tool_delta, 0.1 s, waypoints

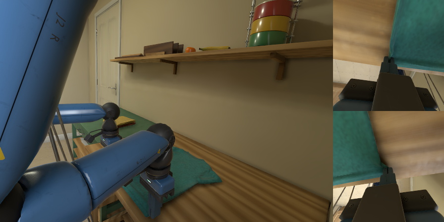R -4 373 376, 1 100 0, 66 0 -75, 2. L -213 373 607, 0 100 -1, 66 -1 -75, 4. Base. Camera 397, 2 21 98, 100 -8 0

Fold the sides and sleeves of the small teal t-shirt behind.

R500500502500500500501 L500500500500500500502 B500500500
